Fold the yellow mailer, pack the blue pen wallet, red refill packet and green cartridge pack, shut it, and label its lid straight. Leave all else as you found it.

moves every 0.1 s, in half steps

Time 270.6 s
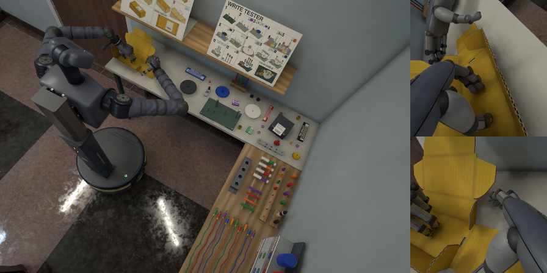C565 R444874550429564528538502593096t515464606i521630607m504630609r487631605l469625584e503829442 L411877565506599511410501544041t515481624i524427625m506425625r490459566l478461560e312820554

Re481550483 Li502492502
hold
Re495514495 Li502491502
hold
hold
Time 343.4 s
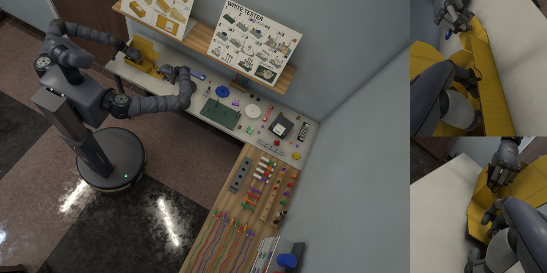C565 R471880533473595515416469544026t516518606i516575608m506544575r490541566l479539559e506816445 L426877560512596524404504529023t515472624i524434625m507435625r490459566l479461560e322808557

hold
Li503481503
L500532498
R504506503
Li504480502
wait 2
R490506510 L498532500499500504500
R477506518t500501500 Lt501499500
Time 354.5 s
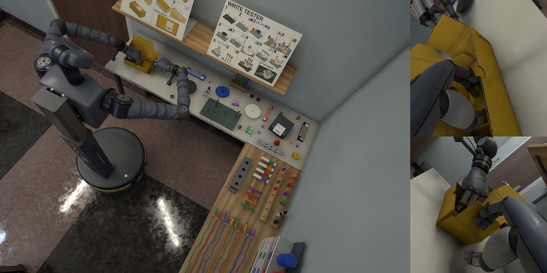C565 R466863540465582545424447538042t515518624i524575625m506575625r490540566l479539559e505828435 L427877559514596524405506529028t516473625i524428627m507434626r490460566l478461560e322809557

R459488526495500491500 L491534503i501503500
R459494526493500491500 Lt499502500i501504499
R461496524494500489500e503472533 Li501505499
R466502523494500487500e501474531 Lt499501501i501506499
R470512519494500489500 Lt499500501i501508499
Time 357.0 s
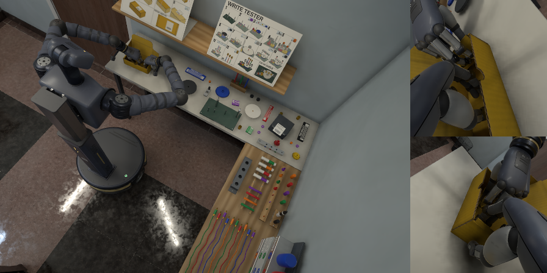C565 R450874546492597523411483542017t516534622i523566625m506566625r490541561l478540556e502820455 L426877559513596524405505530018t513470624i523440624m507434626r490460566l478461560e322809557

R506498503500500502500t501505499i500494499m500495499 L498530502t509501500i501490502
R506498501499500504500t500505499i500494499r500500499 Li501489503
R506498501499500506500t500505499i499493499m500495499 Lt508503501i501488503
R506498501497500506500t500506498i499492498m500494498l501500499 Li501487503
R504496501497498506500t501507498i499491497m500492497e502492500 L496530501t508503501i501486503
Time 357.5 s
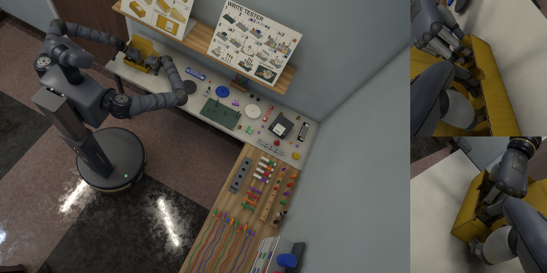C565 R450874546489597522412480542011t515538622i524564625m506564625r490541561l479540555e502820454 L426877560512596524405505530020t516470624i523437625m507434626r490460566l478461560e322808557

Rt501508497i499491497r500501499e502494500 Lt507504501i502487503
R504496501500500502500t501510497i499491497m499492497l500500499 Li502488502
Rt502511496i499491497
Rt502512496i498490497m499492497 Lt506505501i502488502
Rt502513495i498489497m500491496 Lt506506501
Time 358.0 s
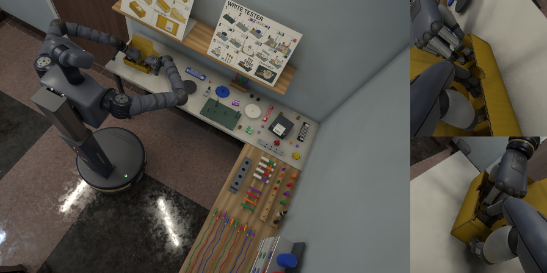C565 R450874546488597521412479542009t515538622i523562625m506563625r490542560l479540554e502820454 L426877560513596524405505530020t516470624i523435625m507434626r490460566l478461560e322809557

R502496502t502514495m500490496r500500499l500501499
R499494506t503516494i499488496m500489496 Lt506507502
R499494506500498502500t503517493i499487496 Lt505507502i502487503
Rt503520492i498487496m499489495r499501499
Rt503521491m499489495 Lt505508502
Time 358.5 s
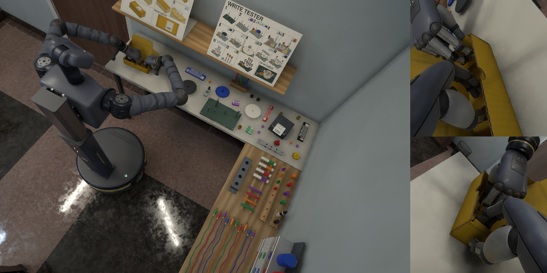C565 R450873546487597521411479541008t516537623i524560625m506561625r490542559l478541553e502820455 L426877560513596524405505530020t516470624i523436625m507434626r490460566l478461560e322809557

Rt503523490i497486495m499488494l500500499
Rt503525489m500488494r500500499 Lt505508502i502485502
R501496504
Rt504527488i498485495m500487494r500500499 Lt504509502i503485502
R501504504t503526488i498485494r500501499l501501499 Li503486502
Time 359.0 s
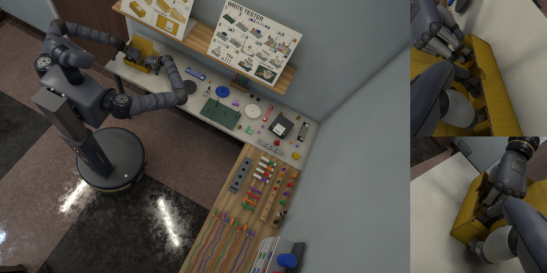C565 R450873546487597521411479541007t516538623i523560626m507560625r490542557l478541552e502820455 L426877560512596524405505530021t516470624i524434626m507434626r490460566l478461560e322808557

R499516504t503523490i498487495m499488495 Lt504510502
R499528504t502521491i498488495m499490495r500501499 Lt503510501
R499534504t502519492i498489496m499491496r500500499l500500499
R499542504t502517493 Lt503510501
R499548504t502516494
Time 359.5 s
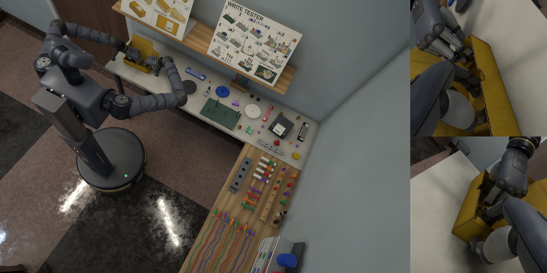C565 R450875546487596523412478541004t516539622i523558625m506559624r490543556l478542551e501821455 L426877559513596525405505529025t516473624i524433626m507434626r490460566l478461560e322809557

R497552506t502514495i499491497
R497554504m500493497 L493532503i503490501
R497556504 Lt502506501i503493501
R497554504 Lt502505501i502495501
Lt502504501i502498501
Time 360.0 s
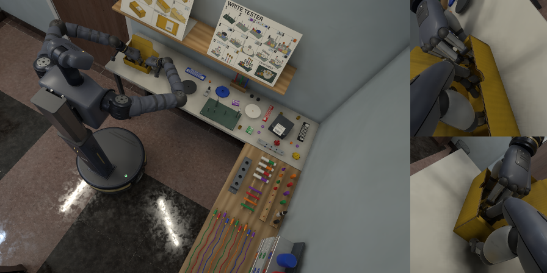C565 R450876547487596525412478541004t515538622i524556624m507557623r490543556l478542551e501823455 L426877559513596525405505529030t516476625i524427627m507434626r490460566l478461560e322809557

R500550502 L497534506t502503501i502499500
Lt502502501i502500500
R500546502492500501500t502519493i498492497m499493497 Lt502501501i501502500
R500540502i498491497m499492497 Li501503500
R500534502t502516495i498493498m499494498 Lt501500500i500505500
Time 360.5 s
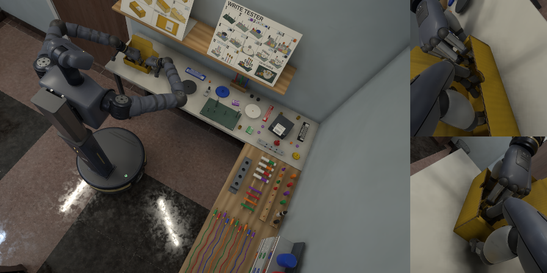C565 R450876546487596524412478541004t515538622i523557625m506558624r490543556l478542551e501823455 L426876559513596525404505529030t516476625i525428627m507434626r490460566l478461560e322809557

R499528504494500499500t502512496i499494498m499495498 Lt501499500i500506499
R499522504496500499500t501506498i500497499m500498499 Lt501498500i500507499
R499516504t500500499i500500499m501500500e500496502 L493534507t501496500i500507499
R501510504t500499500i500501500m500501500 Lt501496499i500508498
R502502502498500500500t500498500i500502500m500502500 Lt501495499i499509498
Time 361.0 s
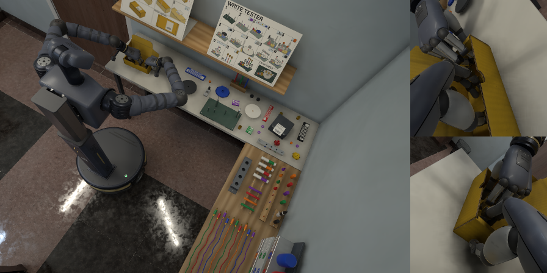C565 R450876547488597523411479541007t515536622i523558625m507559624r490543556l478542551e501821455 L427877559512596524404505529030t516476625i525429626m507434626r490460566l478461560e322808557

R502492502500500500500t500499500i500501500m500501500 Lt501494499i499510498
R502480502502500498500t500499500i500502500m500502500 Lt501494499i499509498
R502472500505500497500t500488501i500512500m500511500r500500503l500499503 Lt501493499i499509498
R502466500507502497500t501482502i500515501m500514501r500499503
R504466501507504497500t501486502r500498507l501498506 Lt501494500
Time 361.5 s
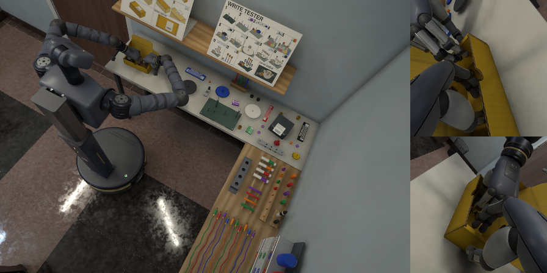C565 R450868546490596528411479541035t515522624i523571625m507571625r490542559l478541553e503818453 L426877559511596524404504529022t515473624i524439624m507434626r490460566l478461560e322808557

R508470499502504498500t500494501m500506501r500499504 Li500501501
R526476490496510499500i500502500r500500503l500500503 Li500500501
R552480480486520502500r500500502l500500502e518466467 Li500498501
R569486475474528508500r500500502 Li500497501
R574488480467534513500 Lt501494499i500496501
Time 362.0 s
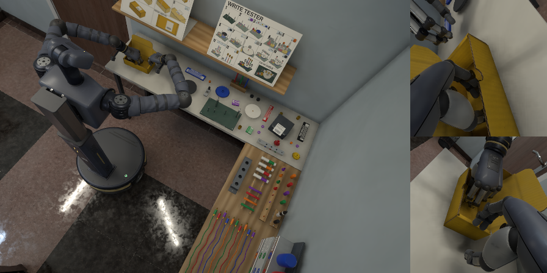C565 R461861540492598517421483559041t515519625i523575625m507575625r490541564l478539558e507811446 L426877559511596524404503529021t515473625i523440624m507434626r490460566l478461560e322808557

R568494491464538520500r500499501l501500501 Li500495501
R556500503463540526500r500499501 Li501494502
R547502512462540530500 Li501493502
R544502516464538530500 Li501492502
R544504516464538530500r500500501e495498515 Li501490502
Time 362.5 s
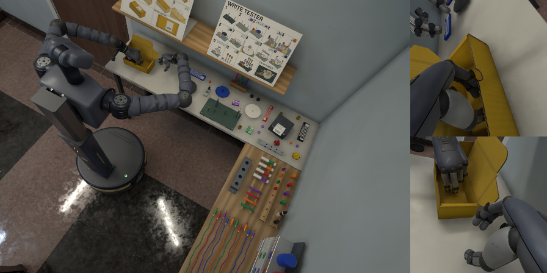C565 R473859539470595493449490585041t515519625i523575625m507575625r490540565l479539559e507810446 L426877559511596524405504530018t514470624i523440624m507434626r490460566l478461560e322808557

R542506515464538530500e495496519 Li501489503
R537504519466538531500e494498521 Lt503499501i501488503
R532506524468540533500 Li501487503
R527506533470542533500 Lt503500501i502486503
R517508543474544534500 Lt503502501i502486503
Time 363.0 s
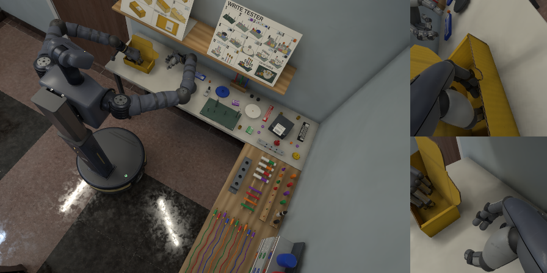C565 R481859545435574484489511599041t515519625i523575625m507575625r490540566l479539559e505810451 L426877559512596524405504530017t515468624i523438624m507434626r490460566l478461560e322809557

R505510554480544537500 Li502486503
R498508560481546537500 Lt503503501i502485503
R498508562482546535500 Lt503504501
R496508562484546536500e489510518 Lt502505501i502485503
R495510554484542532500e491510515 Li502485503
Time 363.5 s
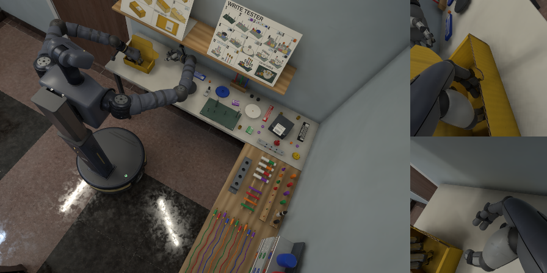C565 R479858561411546508523530592041t515519625i523575625m507575625r490540566l479539559e502815458 L426877559512596524405505530020t515470624i523435625m507434626r490460566l478461560e322808557

R497508544488532524500e491516507 Lt502505501
R497506530493520515500e493518503
R502504514497510508500 Lt502505500i502486502
Lt502506500
hold
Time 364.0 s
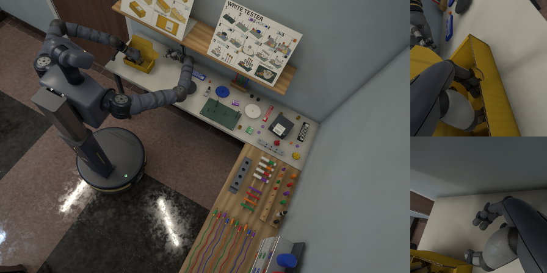C565 R478859566409537518532537587041t515519625i523575625m507575625r490540566l479539559e500818459 L426877559513596524405506530022t515471624i523435625m507434626r490460566l478461560e322809557

Lt502506501
R490504509500498500500
R473504514500494500500 Li503485503
R461502514498494500500 Lt501505502
R458502509498494500500
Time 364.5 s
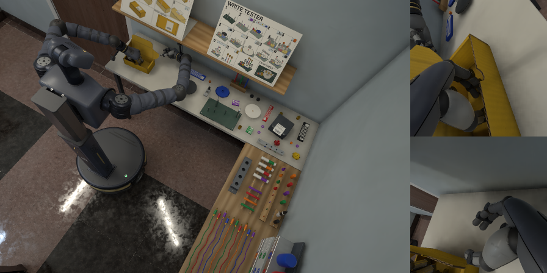C565 R471858567408538514529537588041t515519625i523575625m507575625r490540566l479539559e500818461 L426877559513596524405506530022t516472624i524435625m507434626r490460566l478461560e322809557

R466500498500494500500 Lt501505502
R478500484 Li503484502
R488502474
R486504473 Lt500507501
R482504477
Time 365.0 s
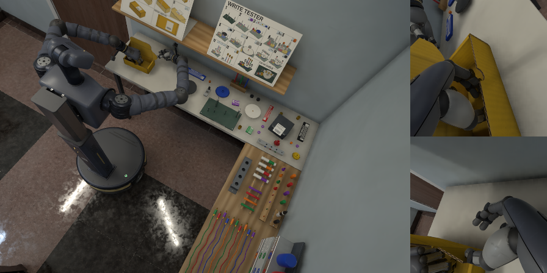C565 R465858561408538513527537589039t515521624i523575625m507575625r490540566l479539559e502817456 L426877559513596524405505529022t516471624i524435626m507434626r490460566l478461560e322809557

R477506480t500497500e512488480 Lt500508501
R474506485 Li502484502
R468504495
R467502505i500499500m500499500
R469500513 Lt499508502
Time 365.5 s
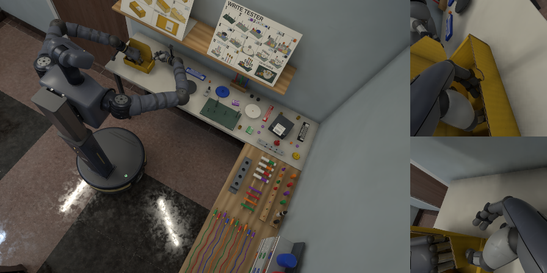C565 R457858559408538513527537589039t514520624i523574625m507575625r490540566l479539559e504815453 L426877559513596524405505530022t516471624i523435625m507434626r490460566l478461560e322809557

R475500516t501501500
R477500514t502508499i500496499m500496499r500500498l500500499
R481502515t502514498i500493499m500494498r500500497l500500497
R487502514t502519496i499491498m499491497r500500497
R491502515t501508499i500497500m500497500r500500497l501500497 Lt499509501
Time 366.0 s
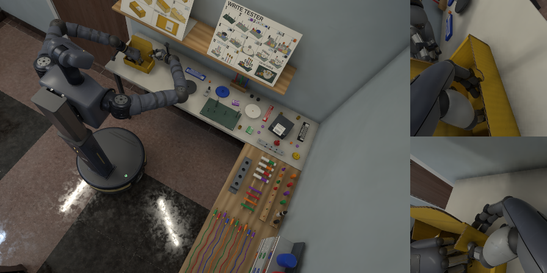C565 R452857561408537512527537589018t516533622i523566624m506567623r490540563l479540557e503815456 L426877559513596524405505530024t515472625i524432626m507434626r490460566l478461560e322809557

R493502515t500500501r500500497
R495502515i500500501m500499501l500501498 Li503488502
R495500515t500499500r500501499l500501499
R495500515t501502500i500497500m500497500 Li502491501
R496502513t501504500i500497500m500497500
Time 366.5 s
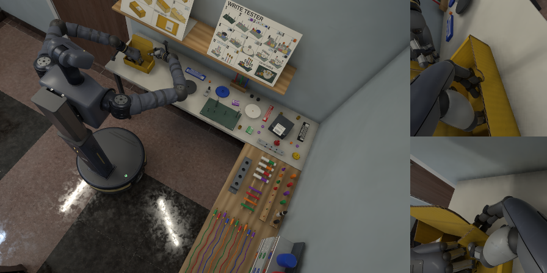C565 R450856563408538512527537589019t514531623i523565625m506566624r490541561l479540554e502814459 L426877559513596524405506530027t514474625i524430626m507434626r490460566l478461560e322809557

R498502514t501505499i500497499r500501499 Lt500505501i502492501
R498502514t501507498i500496499m500497499 Lt501504500i502494501
R500502512t502508498i500496499m500496499l500500499 Lt502502500i502495501
Rt502507498r499500499 Lt503500500i501496501
Rt502507498i500497499m500497499r499500498 Lt503499500i501496501
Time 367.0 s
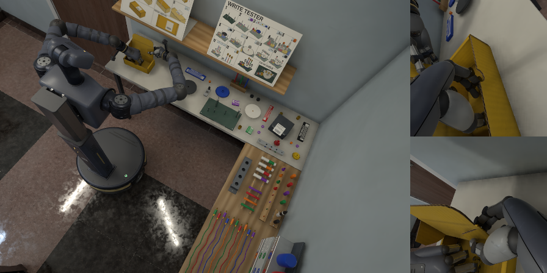C565 R449856565408538512527537589007t515538622i523560624m506561623r490542559l479541554e501814460 L426877559513596524405506530031t513477625i525430626m507434626r490460566l478461560e322809557

Rt501503500i500499500m500498500r500501498l500501498 Lt503498500i501497501
Rt501501500r500501498 Lt504497500i501498501
Rt501502500i500499500m500498500r500501498 Lt504496500i500499501
Rt501501500m500499500l500500499 Lt505495500i500500501
R501504504m500498500 Lt505494500i500501501
Rt500502500r500501499 Lt506493500
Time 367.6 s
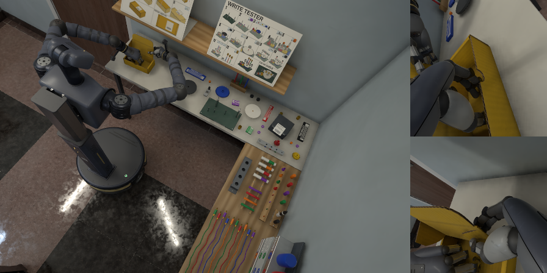C565 R449856565408538512527537589006t515538623i523559624m506560624r490543557l478541551e501814460 L426877559514596524405506530029t513476625i524431626m507434626r490460566l478461560e322809557

Ri500499500 Lt506493499i500502500
Rt501503499 Lt506492499i500503500
Rt501504499i500498500m500498499
R503504505 Li500504500
R506504503t501504499m500497499 Lt504495499
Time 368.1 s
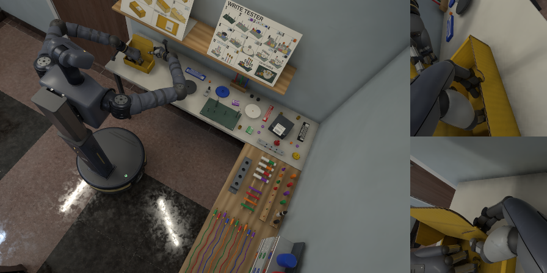C565 R449856565408538512527537589005t515539623i523558624m506559624r490544556l478541551e501814460 L427877559514596524405506530024t515472625i524431626m507434626r490460566l478461560e322809557

R508504503t501505498 Lt504495499i499505499
R510504504t501504499
R510504504t500501500i500499500m500499500 Lt503498499i499505499
R511502504t500499500i500501500m500501500 Li500506499
R511502504t499498500i500503500m500503500 Lt503499500i500507499
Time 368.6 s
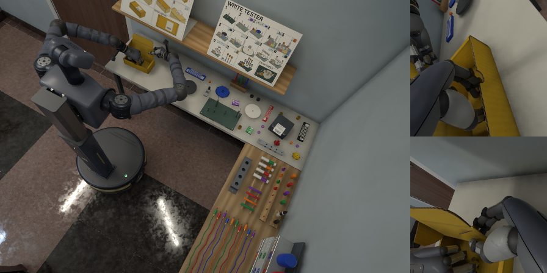C565 R451856565408538512527537589006t515537623i523558624m507559624r490544556l478541551e501815460 L427877559514596523405506530022t516469624i524432626m507434626r490460566l478461560e322809557

R512504502t500497500i500504500m500504500 Lt502500500
R525504494t500497499i500505500m500505500
R543504485t500491500i500507501m500507501r500500503l500499503 Li499507499
R560504480503500496500t500490501i500507501m500506501r500498506e514500468 Lt501501501
R568500479506500491500r500499503l501497504e516492468 Lt500501501i499508499
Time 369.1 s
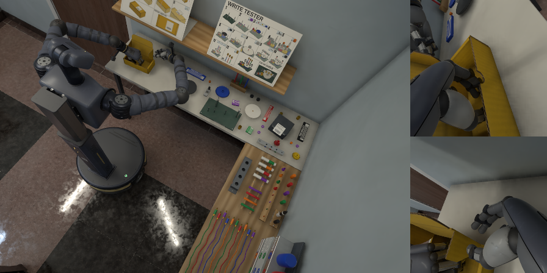C565 R462856561409539513528535589028t515525624i523567625m507568625r490542560l478540554e503815455 L427877559514596523405506530022t516470624i524433626m507434626r490460566l478461560e322809557

R559488477516502480500t500492500i500508500m500507500r500498505l501499505e520486457 Lt500501501i500508498
R544480479528502466500t500494500i500507500r500498503e522482443 Lt500502501
R534474479535502459500r500498503e522472445
R528472480536504455500r500500502l500500502e519468446 Lt500504501
R521474485532506455500r500500502 Lt500506501i500502499
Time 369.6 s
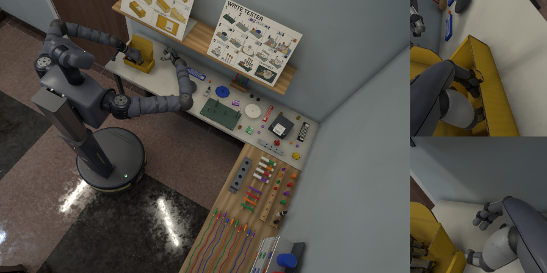C565 R473849554428562531537497593041t515519624i523575625m507575625r490540565l478539559e509809441 L427877559512596524405505529017t516468624i524438624m507434626r490460566l478461560e322809557

R512476490530508456500 Li500502500
R505482497522508467500e507440485 Lt499507501i500501500
R498490502514504480500e503466496 Lt499507502i500500501
R493498505506502487500e501502496 Lt499508502i500499501e500510498
R495498505506502489500 Li500498501
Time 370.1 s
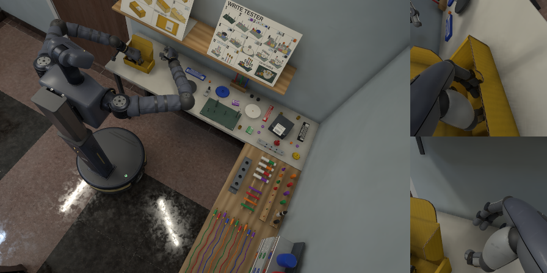C565 R474845553446572544538473589041t515518624i523575625m507575625r490540566l478539560e510799436 L427877559513596524405505530018t516469623i523439624m507434626r490460566l478461560e323809557

R499496506506504487500 Lt498509502i500497501
R499496506506506487500 Lt498510502i500496501
R499496506508506487500 Li500495501
R494494509509508481500 Lt499511503i501494502
R484488513513512470500 Lt499512503i501493502
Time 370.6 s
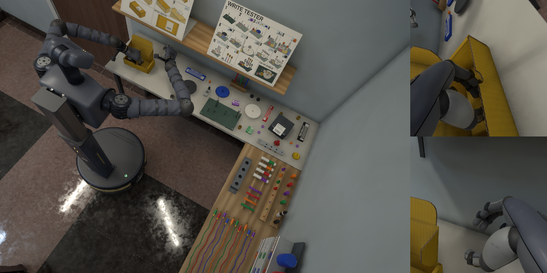C565 R473843554461575554538460584041t515518624i523575625m507575625r490540566l478539560e510810433 L427877559512596524405505530017t515468624i523438624m507434626r490460566l478461560e322809557

R477484518519518461500 Lt499513503
R472480522521520457500 Lt498514502i501492502
R468482523521518461500e483542540 Lt498515502i502492502
R461488524515512474500e484528544 Lt498516502i502491502
R461496526506506487500e485520542 Lt498517502i502490502
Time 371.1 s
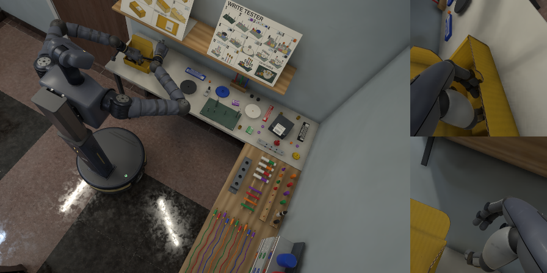C565 R464838559493572569532436570041t515518624i523575625m507575625r490540566l478539560e506822441 L427877559512596524405505530018t515469624i523438625m507434626r490460566l478461560e322809557

R477502518e489510527 Lt498517502
Re496502510 Lt499516502i502489503
R501506504 Lt500515502i502489503
Li502488503
R499504508 Li502487502
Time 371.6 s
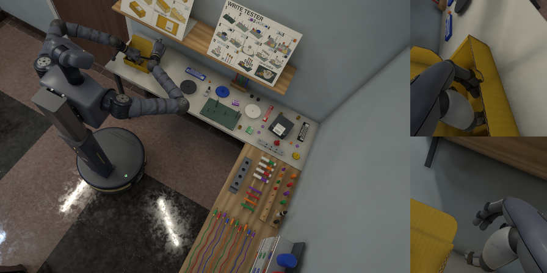C565 R462838560495572569532435569041t515518624i523575625m507575625r490540566l478539560e504824444 L426877559512596524405505530024t513475625i524438625m507434626r490460566l478461560e322809557

R485504514 Lt502511501i502486502
R472504520 Lt503509501
R461506524 Lt504506501
R455506527 Lt504504501i501487503
R457506525e479510543 Lt505503501i501486503
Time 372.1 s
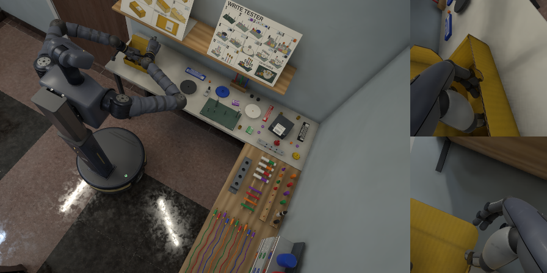C565 R452838565494572569532435569041t515518624i523575625m507575625r490540566l478539560e501827452 L426877559512596524405504530029t512479625i524436625m507434626r490460566l478461560e322809557

R466506523500502500500t500503500i500498500m500498500e482506535 Lt505501500
R483504515t501507499m500497499l501500499 Lt506500500i501486502
R497504508502500500500t500503500i500498500m500497500l501500500 Lt507499500i501486502
R504504503504500499500t500503500 Lt507498500
R504504503t501510498i500495499m500495499r500500498l500500498 Lt507497500i501487502
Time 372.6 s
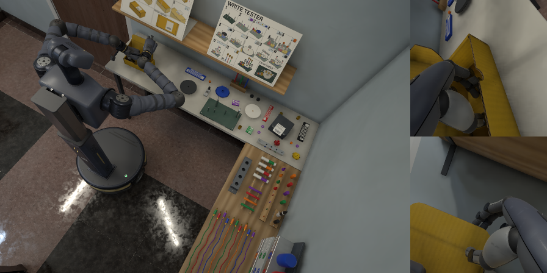C565 R449838567496570571532434568033t515524624i523573625m507571625r490540566l479539559e498828457 L426877559513596524405505530031t513478625i523431626m507434626r490460566l478461560e322809557

R503504505502500498500t500503500i500496500m500496500r500500501l499500500 Lt507495500
Rt500502501m500496501r500500501l500500501 Lt507494500i502490502
R501506504502500500500t499500501i500498501m500497501 Lt507493500i502491502
R504506503502500498500t500502500i500496500m500495500 Lt508493499i502493502
R504504503502498498500t500504500i500496500 Lt508492499
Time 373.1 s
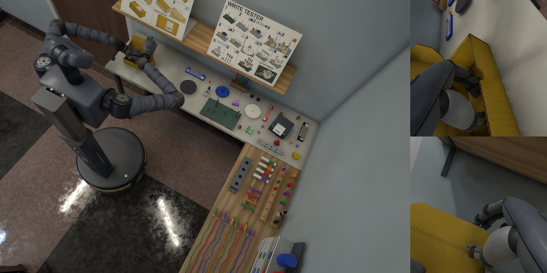C565 R448838567497569573531431566022t515529624i523567625m507564625r490540566l479539560e498829456 L426877559513596524405505530028t515476625i524431626m507434626r490460566l478461560e322809557

R503504505502500498500i500495500m500495500 Lt507491498i501494501
R503504505504500499500t500503500i500496500m500496500 Li501494501
Rt500503500i500495500m500495500 Lt505493499i501494501
R504504503502500500500t500504500i500499500 Li501495501
R504504503502500498500t500506498i500497499m500498499r500500499l500500499
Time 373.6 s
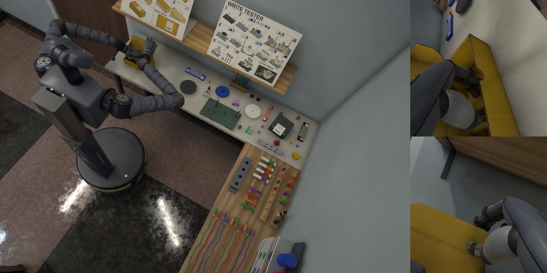C565 R448838566497566575530429564013t515532625i524563626m507558625r490540566l479539560e498831456 L426877559513596524405506530023t517471624i524432626m507434626r490460566l478461560e322809557

R503504505502500498500t501516494i499492497m499494496r500500497l500500497 Lt503496500i501496501
Rt502524490i498486495m499490494
R503504505502500500500t502523490i498486495m499491495r500500497l501500497 Lt502497500i501497501
Rm500492496r500500497l501501497 Li501498501
Rm500492496r500500497
